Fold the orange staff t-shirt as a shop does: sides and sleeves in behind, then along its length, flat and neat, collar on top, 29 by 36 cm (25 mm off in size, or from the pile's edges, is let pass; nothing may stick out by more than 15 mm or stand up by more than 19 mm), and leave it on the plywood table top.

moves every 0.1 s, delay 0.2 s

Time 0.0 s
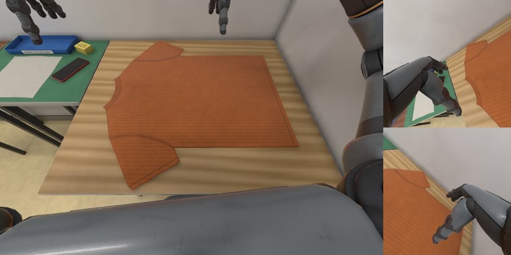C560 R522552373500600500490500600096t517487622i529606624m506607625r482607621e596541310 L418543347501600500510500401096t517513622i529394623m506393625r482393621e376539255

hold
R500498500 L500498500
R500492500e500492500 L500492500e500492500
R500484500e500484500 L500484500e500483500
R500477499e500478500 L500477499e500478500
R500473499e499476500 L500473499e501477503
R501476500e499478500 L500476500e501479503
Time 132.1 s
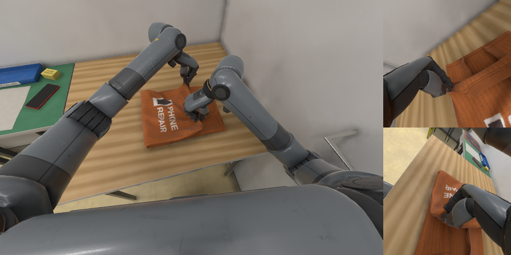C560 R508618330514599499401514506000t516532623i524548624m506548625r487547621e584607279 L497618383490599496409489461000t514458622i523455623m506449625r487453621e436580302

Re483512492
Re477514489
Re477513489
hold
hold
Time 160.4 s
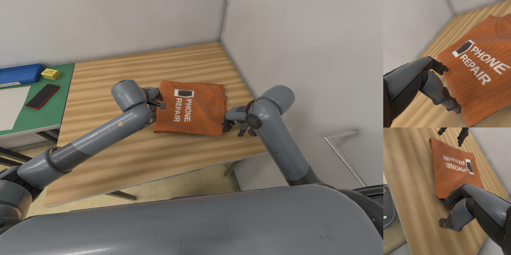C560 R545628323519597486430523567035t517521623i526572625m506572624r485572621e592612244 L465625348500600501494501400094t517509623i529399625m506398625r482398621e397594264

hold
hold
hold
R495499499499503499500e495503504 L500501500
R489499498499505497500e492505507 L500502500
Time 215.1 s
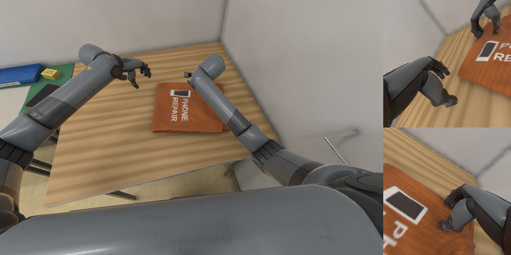C560 R513632387493600500499500600045t517516624i526577625m506577625r485578621e562608288 L445619385507599511448513415060t517492624i527415625m506415625r484415621e395580277

R500501500
R500505500
R500508500
R500508500
R500507499
R500506499
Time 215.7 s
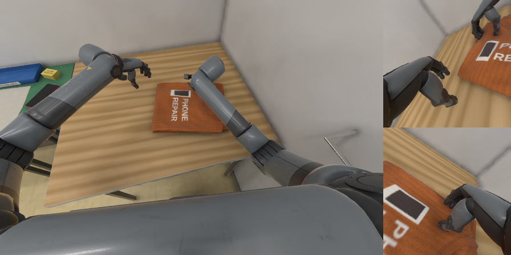C560 R513635387493600501499499600045t517516624i526577625m506577625r485578621e562608288 L445619385507599511448513415060t517492624i527415625m506415625r484415621e395580277

R500506500
R501507500
hold
Rt500501500m500501501
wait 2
Rm500502501
R500501500r500500501
R500495499
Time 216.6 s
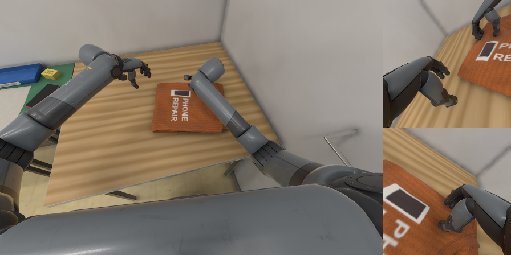C560 R513635388493600501499499600045t517516624i526577625m506577624r485578621e562609288 L445619385507599512448513415060t517492624i527415625m506415625r484415621e395580278

R501490500499501501500
R501485500
R500482499499500500500m500499500r500500499
R500483499m500499499
R501486498
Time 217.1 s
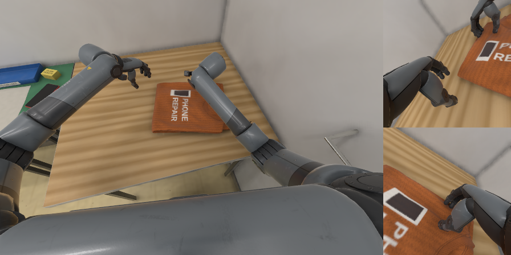C560 R513630387493600500500500600045t517516624i526577625m506579625r485578622e562608288 L445619385507599511448513415060t517492624i527415625m506415625r484415621e395580277

R502489496499500500500
R505490491498500500500
R507490487
R510491481499499500500
R513491477498499499500
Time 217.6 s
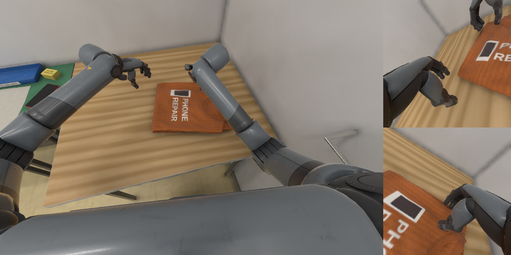C560 R515623384493600498500502600045t517516624i526577625m506578624r485578621e562607289 L445619385507599511448513415060t517492624i527415625m506415625r484415621e395580277

R516492473498499499500
R518492469498499499500
R519494466497499499500
R521494463497499499500
R521495462497499499500
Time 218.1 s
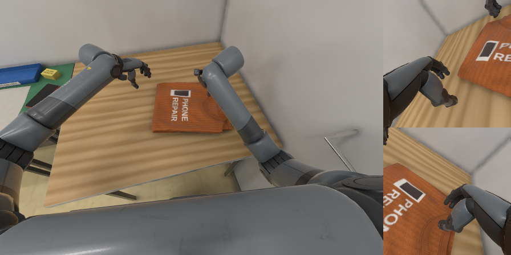C560 R523619369494600495498505600045t517516624i526577625m506578624r485578621e567612281 L445619385507599511448513415060t517492624i527415625m506415625r484415621e395580277

R521497462497499499500
R521498463497498499500e517505473
R520498465
R517499469498499499500
R514500473498499498500
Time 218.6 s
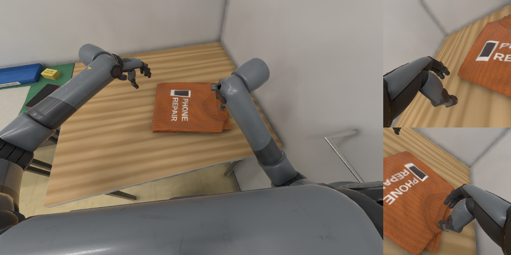C560 R534616348495599491496509599045t517516624i526577625m506578624r485578621e576616266 L445619385507599511448513415060t517492624i527415625m506415625r484415621e395580277

R509500484
R503500496499500500500
hold
hold
R496500495 L513500500499496500500
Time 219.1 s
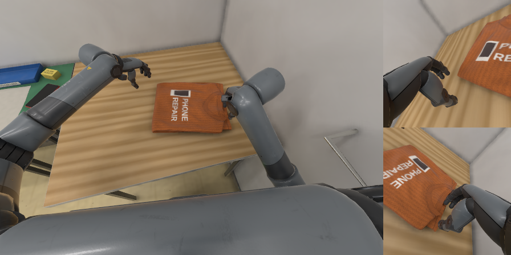C560 R539616339497599489495511599045t517516624i526577625m506578624r485578621e580617257 L445619385507599511448513415060t517492624i527415625m506415625r484415621e395580277

R493500490499499500500 L527500500497492500500
R492501488499499501500 L536500501497490500500
R490502488499499501500 L539500502497489500500
R489503487 L542501502496489500500e523507517
R489504486499499501500 L542503501496488499500e526506518
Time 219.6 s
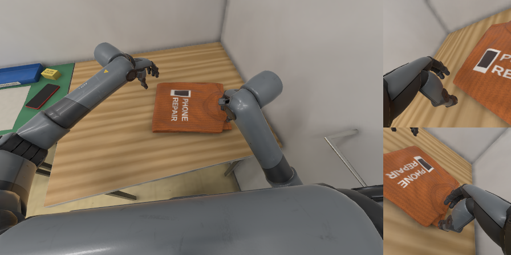C560 R536617335496599488494512599045t517516624i526577625m506578624r485578621e579617255 L457619385506600508459510409060t517492624i527415625m506415625r484415621e399583281

R489505486499499501500 L542503501497488499500
R489505487499499501500 L541504501497489499500
R490506488 L538505501497490499500
R490507489499499501500 L533506501498491500500
R492508490 L529506501499493500500
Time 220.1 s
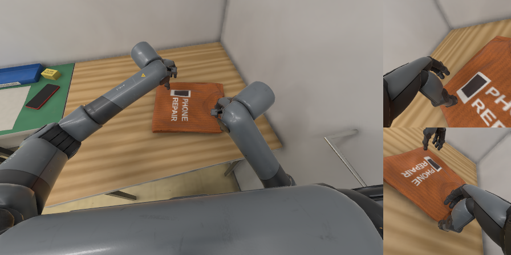C560 R530619328495599486492513599045t517516624i526577625m506578624r485578621e578618250 L479621386506600501480503402060t517492624i527415625m506415625r484415621e414587290

R493509492 L524506501499494499500
R495509494 L519507501499496499500
R496509495 L514508500
R497509496 L510509500
R498510497 L507510500
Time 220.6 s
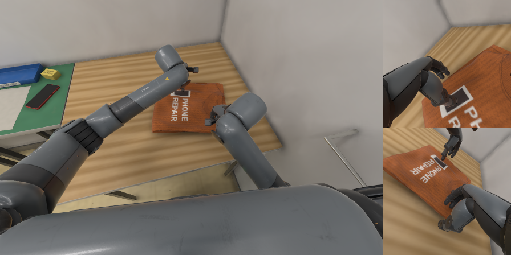C560 R526624323495599485491514599045t517516624i526577625m506578624r485578621e578618245 L493625386507600499492500400060t517492624i527415625m506415625r484415621e427589294

R499511498 L506510500
R499510499 L505510500
R499509499 L503510500
R499508499 L501509499
R500505499 L500505499
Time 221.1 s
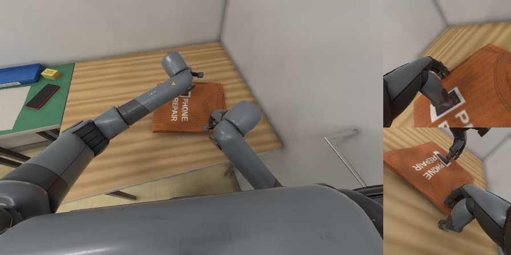C560 R525629322495599485491514599045t517516624i526577625m506578624r485578621e580618241 L497630386507600499491500400060t517492624i527415625m506415625r484415621e431590295

L500501500
hold
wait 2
R500503500 L500503500
R500507500 L500507500
R500509499 L501509499
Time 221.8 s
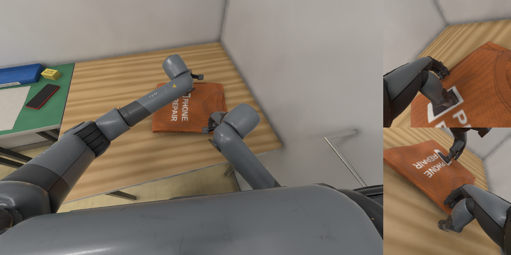C560 R525631322495599485491514599045t517516624i526577625m506578624r485578621e580617240 L497632386507600499491500400060t517492624i527415625m506415625r484415621e432591294

R499507499 L501507499
R499505499 L500506500
R500505500 L500506500t501500500
R500506500 Li500500499
Rm500500501 L500506500
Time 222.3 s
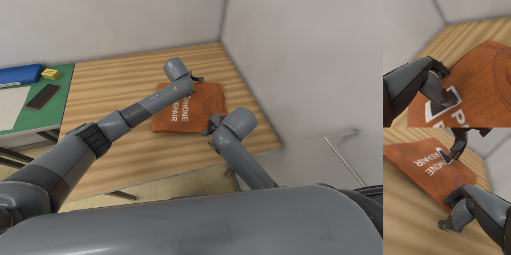C560 R525635322495599486491514599045t517516624i526577625m506578624r485578621e581617238 L497635387507600500491500400060t516492624i527415625m506415625r484415621e432592294

hold
hold
Rm500501501
Rr500500501 Lt502500500
hold
Ri500501501 Li500500501
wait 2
Rm500502501
hold
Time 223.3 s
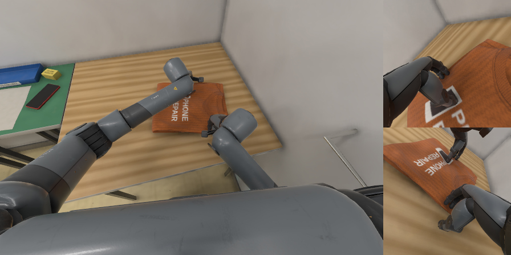C560 R525635322494599487491513599044t517516624i526577625m506577624r485577621e581617238 L497635387507600500491500400060t517492623i527415625m506415624r484415621e433592294

Ri500502500 Lt502499501r500500501
Rr500501499
Ri500502499
hold
Lt502500500r500501500
Lt501496500i500502500m500501500r500506499
Lt501491500i500505500m500503500
Lt501488499i500507500m500504500
Ri500501501m500502501r500500501 Lt501491499i500505500r500502500
Lm500504500r500504500
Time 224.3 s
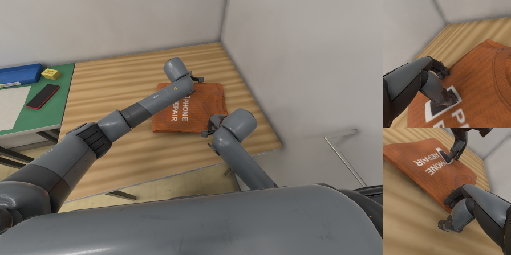C560 R525635322495599487491513599045t517516624i526578624m506577625r485578620e581617238 L497635387507600500491500400055t516489624i527418625m506416624r484420621e433592294

Li500503500m500504500r500505500
Lt500498500r500505500
Lm500503500r500504500
Ri500501500 Lr500503500
Lt500498500
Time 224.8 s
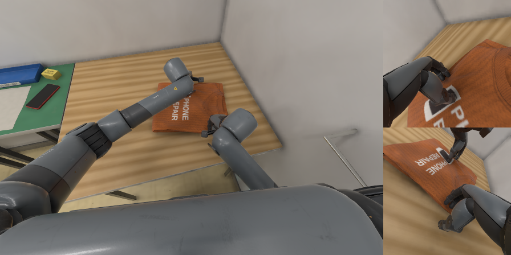C560 R525635322494599487491513599045t517516624i526578625m506578625r485578621e581617238 L497635387507600500491500400047t517485623i526422625m506421624r485425621e433592294

Lr500502500
Lt500497500m500502500
R500502500497499500500r500500499 L499502500t501488499i500506499m500504500
R500499500 L499498500499501500500t502476496i499513498m500508499
R501496501496499499500 L500494501499502500500t503466491i498519496m500511498r500502500
R501493501496499499500 L501490501499503501500t503470490i499517496m500511498r500505500
R501492501497499499500 L502488500499504501500t502482494i499512497m500509499r501508500
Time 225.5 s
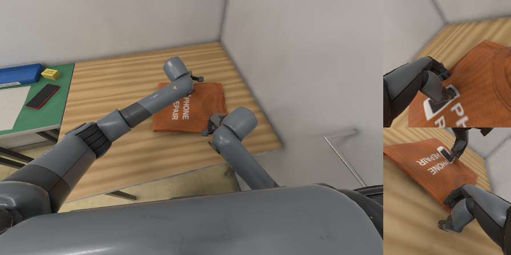C560 R525634321495599484490515598046t517516624i526578625m506578625r485578620e581617238 L497634386507600499490499400025t518471622i526431624m506428624r485427621e432591294

R501491501497498499500i500499500m500499499r500500501 L504488500499504500500t501494499i499507499r501508500
R502492501497497499500m500498499 L505490500499505500500t500499500i500505499m500503500r501507500
R503494501498497499500 L507494500499506500500t499502501i500503500m500503500r501506500
R507496502498496499500 L512497499499507501500t499503502i500502500m500502501
R511497503498494499500 L519497498498509501500t499504502i500501501m500501501
